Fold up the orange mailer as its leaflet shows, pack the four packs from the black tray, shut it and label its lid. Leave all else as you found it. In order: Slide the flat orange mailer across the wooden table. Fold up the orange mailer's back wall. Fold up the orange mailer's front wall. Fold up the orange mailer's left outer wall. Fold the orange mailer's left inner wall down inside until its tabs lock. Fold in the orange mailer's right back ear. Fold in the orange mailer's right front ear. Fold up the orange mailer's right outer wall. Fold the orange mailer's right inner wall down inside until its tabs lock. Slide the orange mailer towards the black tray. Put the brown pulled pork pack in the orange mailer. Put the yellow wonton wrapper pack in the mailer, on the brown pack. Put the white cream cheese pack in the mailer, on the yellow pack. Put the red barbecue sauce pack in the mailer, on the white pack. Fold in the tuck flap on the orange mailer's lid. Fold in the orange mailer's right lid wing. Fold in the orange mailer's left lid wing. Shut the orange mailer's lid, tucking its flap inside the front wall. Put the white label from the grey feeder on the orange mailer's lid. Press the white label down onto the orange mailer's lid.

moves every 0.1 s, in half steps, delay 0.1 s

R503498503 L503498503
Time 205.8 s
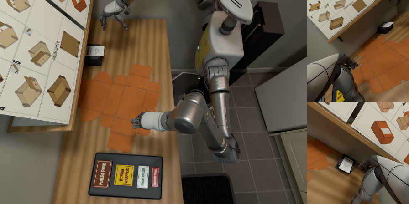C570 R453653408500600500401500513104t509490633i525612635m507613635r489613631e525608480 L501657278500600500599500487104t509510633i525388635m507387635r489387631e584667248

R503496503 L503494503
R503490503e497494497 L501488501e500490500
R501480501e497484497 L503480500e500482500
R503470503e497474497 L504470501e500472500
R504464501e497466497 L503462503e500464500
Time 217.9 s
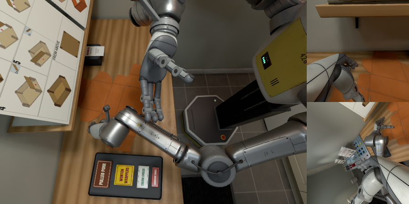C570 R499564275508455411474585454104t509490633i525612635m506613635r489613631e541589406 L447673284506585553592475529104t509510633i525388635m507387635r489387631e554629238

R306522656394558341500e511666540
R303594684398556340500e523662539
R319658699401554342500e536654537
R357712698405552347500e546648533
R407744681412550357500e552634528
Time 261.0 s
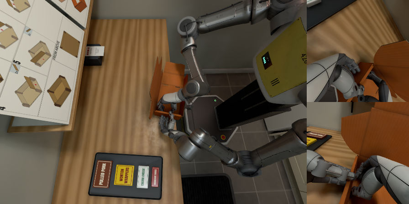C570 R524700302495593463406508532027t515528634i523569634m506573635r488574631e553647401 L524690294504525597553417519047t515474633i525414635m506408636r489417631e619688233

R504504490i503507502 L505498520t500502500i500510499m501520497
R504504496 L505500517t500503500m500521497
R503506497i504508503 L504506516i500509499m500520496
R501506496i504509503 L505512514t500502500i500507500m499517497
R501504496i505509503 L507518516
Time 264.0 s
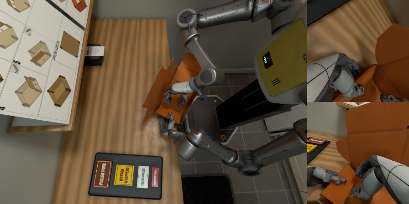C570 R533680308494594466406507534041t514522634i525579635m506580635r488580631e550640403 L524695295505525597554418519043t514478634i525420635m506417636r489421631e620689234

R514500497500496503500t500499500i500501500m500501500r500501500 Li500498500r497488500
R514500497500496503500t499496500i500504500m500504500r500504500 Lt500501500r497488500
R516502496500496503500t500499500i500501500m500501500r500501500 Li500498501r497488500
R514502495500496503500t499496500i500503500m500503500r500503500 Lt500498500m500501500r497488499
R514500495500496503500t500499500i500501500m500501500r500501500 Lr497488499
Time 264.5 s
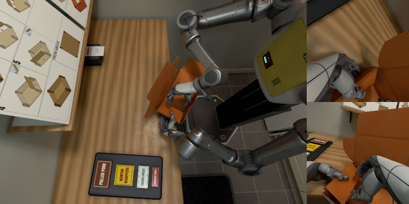C570 R537680307493594466405504530048t513519634i525583635m506583635r488584631e550641402 L524695296505526597554418519050t513484635i525418636m506417636r489419631e620689234

R514500495500496503500t499496500i500504500m500504500r500504500 Lt501497499m500501499r497487499
R516502496500494503500t500499500i500501500m500501500r500501500e497496497 Lt501496499
R513502496500494506500t499496500i500503500m500503500r500503500 Lt501496499m500502499r496487500
R510500496t500499500i500501500m501500500r501500500 Lt501496500
R511502495500496503500t499496500i500504500m500503500r500504500 Lt501495500r496487499
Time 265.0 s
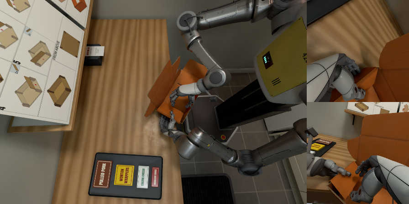C570 R541680306491593466403500526056t513515634i525586635m506587635r488587631e550641401 L524695296505526597554418519050t513483634i525418636m506416635r489418631e619689234

R513502496500494503500t500499500i500501500m500501500r500501500 Lm500503500
R513500496499494504500t499497500i500503500m500504500r500504500
R510500496t500499500i500501500m500501500r500501500 Lt501495499
R510502496500496503500t499497500i500503500m500503500r500503500
R510502496500496503500t500499500i500501500m499500500r500500499 Lr497486499
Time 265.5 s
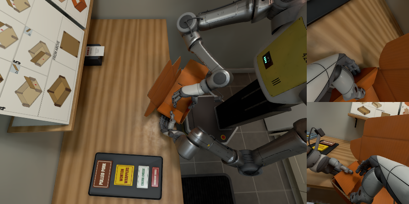C570 R544680304489593465403497523061t512513634i525590635m507590635r489590631e550642400 L524695296505526597554418519048t513482634i525418636m506417635r488418631e619689234

R509502497499496501500t499495500i500503500m500503500r500503500 Lt501495500m500503500
R507502496499496501500t500497500i500499500m501500500r500500501
R506502497500496503500t499495500i500503500m500503500r500503500
R506502497t500499500i500501500m500501500r500501500 Lt501494500
R504502499499498501500t500497500i500504500m500504500r500504500 Lr497486500
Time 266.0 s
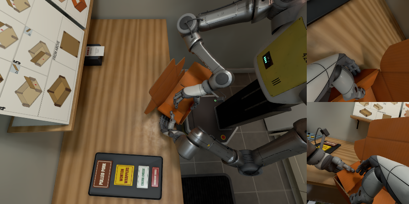C570 R546681303488593464402495519068t512508634i525593635m507592635r489593631e550643400 L524695296505525597554418519048t513482634i525418636m507418635r489417631e619689234

R503502500499498501500t500500499i500501500m500501500r500501500
R500502500t499497500i500504500m500504500r500504500
R500504500t500500501i500501500m500501500r500500499 Lr497487499
R499510501t499497500i500503500m500504500r500503500
R497516503500500497500t499494500i500506500m500506500r500506500
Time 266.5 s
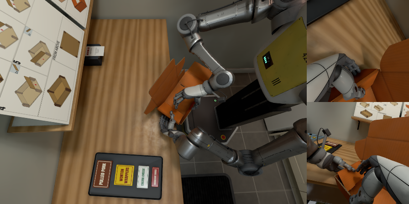C570 R547681303488592464402494518074t511506634i525596635m507596635r489596631e551644400 L524695296505525597554418519047t513481634i525418636m507418636r489417632e619689234

R496514501t498489499i500509500m500509500r500509500 Lt501494499
Rt498488499i500508500m500508500r500509500e499496501 Lm500502499
Rt499491499i500505500r500505500
hold
Rt500502501
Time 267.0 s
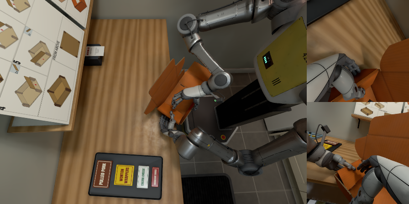C570 R546684303489593464402495518100t509491633i525607636m507607635r488607631e551644400 L524695296505525597554418519047t514480634i525418636m507418635r489417631e620689234

hold
Rt501504501
R497500500
hold
hold
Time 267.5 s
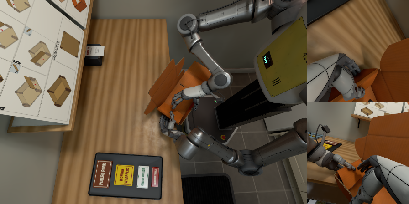C570 R546683303489592464402495518097t509494634i525607636m507607635r488607631e551644400 L524695296505525597554418519046t514480634i525418636m507418635r489417631e619689234

R496512501500500497500t500501500m500499500r500499500 Lt501496500r497487499
R493524504499500496500t500499500i500496500m500496500r500496500
R490532504500500494500m500495500r500495500
R490532504500498494500t500501500i500496500m500495500r500495500 Lm499502500
R489530503500498494500i500496500m500496500r500496500e504504513
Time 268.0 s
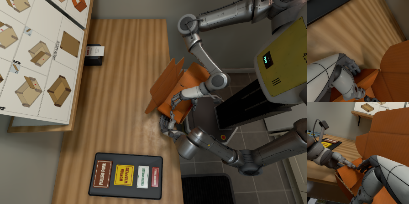C570 R545688303492593464402499518095t509492633i525603636m507603635r489603631e552646402 L524695296505526597554418519048t513482634i525418636m507418635r489417631e620689234

R490528504499500493500i500496500m500495500r500496500e503502511
R490524504i500496500m500496500r500496500 Lt501493499
R490520504499498496500i500496500m500496500r500495500 Lr497488500
R490514504500498494500i500496500m500496500r500496500
R489508503499498493500i500496500m500495500r500496500
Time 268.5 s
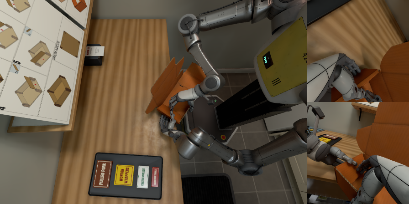C570 R543694304497593463402504517089t509491633i525597636m507596635r489596631e553646404 L524695296504526597554418519048t513482634i525418636m506418635r488417631e620689234

R487508504499498493500i500496500m500496500r500496500 Lt501492500m500502501
R486508505499498493500i500495500m500496500r500495500
R484506504499498493500i500495500m500496500r500496500 Lr498488499
R486504503500498494500i500495500m500495500r500496500 Lm499503500
R484506504500498494500i500495500m500496500r500496500
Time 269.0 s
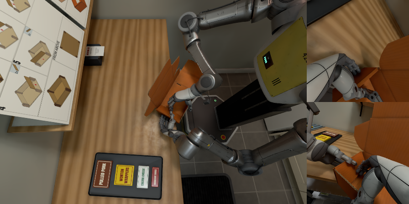C570 R541695304503593463402510517084t509489632i525590635m507589635r489589631e552645406 L524695296504525597554418519047t513480634i525418636m507416636r488417631e619689234

R484506504499498493500t501510503i500499500m500500499r500495500
R484506504499498493500t501517504i500497500m500499500 Lm498505499r499488500
R486506503500498494500t501525504i500494499m500498499 Lt501495499
R486508503t501526504m500497500 Lm498507499
R486508503500500497500t501523503i500496500 Lm499509499r499488499
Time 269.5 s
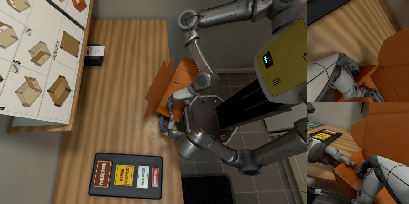C570 R540695305508592463402515515072t510496634i524582635m507585635r489584631e552644408 L524695296504525597554418519047t514478634i525418636m507413636r488417632e619689234

Rt500514501 Lt500498500i500501499r499488499
Rt499511501 Lt500499500i499501499m499510499
Rt499510501 Lt500499500m499511498
Rt499509501 Lt500500501i499502500m499512498
R494506500t499509501
Rt499509501 Lt500501500i500502500m499513498r499487499
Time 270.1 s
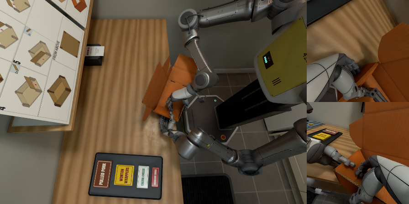C570 R539695305508592462402515515060t511506635i524580635m507584635r489584631e552644408 L524695296504525597554418519048t514480634i524417635m507414636r489418632e619689234

R497506497501502501500t499509501 Lm499514498
R500504497501502504500t499509501e497498494 Lm499514497r498486498
R503504497501502504500t499508500 Lm499515497
R506502497501500504500t499503499i500499500m500497500r500499500
R509502497500500506500t498496498i500502500m500499500r500496500 Li500499500m499512497r498484499
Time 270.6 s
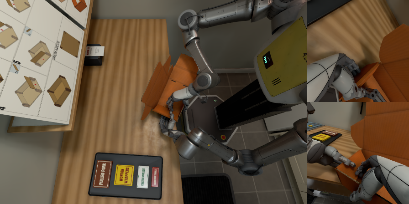C570 R540695305504593463402511516053t512512636i524580635m507583635r489584631e552644407 L524695296504526597554418520045t513480634i525419635m506420635r489419631e620689234

R509500497500500506500t498495499
R510498496500502506500t499496499i501506500m500504500r500502500 Lt500499500m500506498r497485499
R509496497500502506500t500502499i501507500m500506500r500507500 Lm500503499r497485499
R509496497500500506500t500500499i501512500m500510500r500513500 Lm500501499
R507494499500500506500t500502500i500508501m500506501r500508500 Lm501500500r497485499
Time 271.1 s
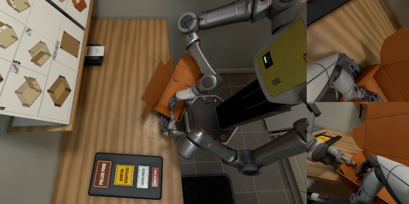C570 R542694304499593463402505517063t512509634i525588635m507589635r489589631e553646405 L524695296505526597554418519044t513481634i525418635m506424634r489417631e620689234

R507490499500500506500t500498500i500510500m500506500r500507500 Lm501498500
R507486499501500504500t499494500i500511500m500507500r500507500 Lm500497501
R506490497t499492500i500514499m500508500r500509500 Lm500496501r496485499
R501496499i500511499r500506500 Lm500496501
R500500500500500500500 Lm500496501
